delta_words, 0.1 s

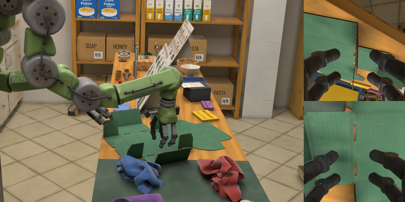R 62 688 1554, -7 99 14, -45 -16 88, 41, tips 18 -29 147, 18 28 147, -18 28 147, -18 -29 146. L -168 678 1714, 65 75 13, -44 22 87, 39, tips 18 28 146, 18 -27 147, -18 -27 146, -18 27 147. Base. Camera 1592, 1 33 95, 100 -3 0

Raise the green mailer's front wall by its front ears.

R down 5 tipaway 0 open 1t500500499i500501500m500501500r500500500 L right 7 down 8 away 1 tipaway 0 open 1t500500500i500500500m500500500r500500500 B500500500
